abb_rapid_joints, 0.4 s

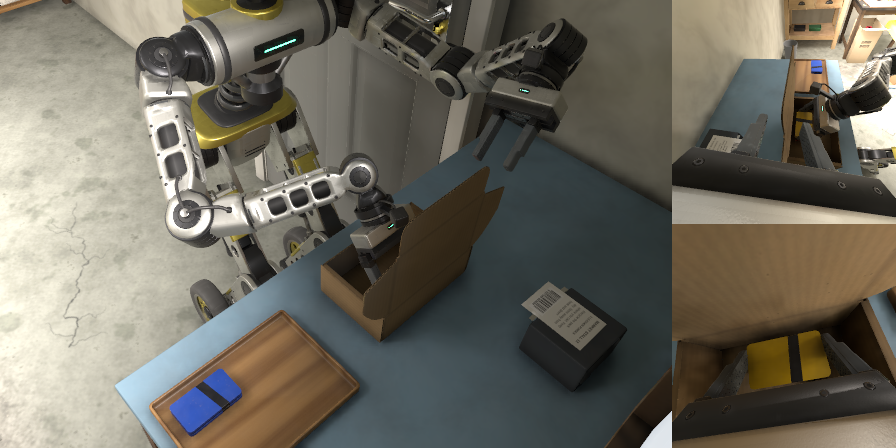R joints 61 22 -62 96 -150 85 55, 574 -67 54, 63 5 -77, 7 -100 0, 99. L joints 76 12 -18 62 76 -96 -58, 598 66 282, 20 -80 -56, -97 -7 -25, 46. Torso joints 296. Base. Camera 979 -585 889, -51 44 -74, 63 77 2
T_ROB_R: MoveAbsJ [60.7,22.0,-62.0,96.1,-149.6,85.1,55.4], vmax, fine, tool0;
T_ROB_R: g_MoveTo 98.7;
T_ROB_L: MoveAbsJ [75.6,11.7,-18.2,62.1,76.2,-95.7,-58.1], vmax, fine, tool0;
T_ROB_L: g_MoveTo 46.0;
Set_torso [295.6];
Set_base [0.0,0.0,0.0];

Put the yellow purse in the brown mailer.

T_ROB_R: MoveAbsJ [60.8,22.0,-61.9,96.1,-149.6,85.2,55.3], vmax, fine, tool0;
T_ROB_R: g_MoveTo 109.7;
Set_base [-0.2,0.0,0.0];
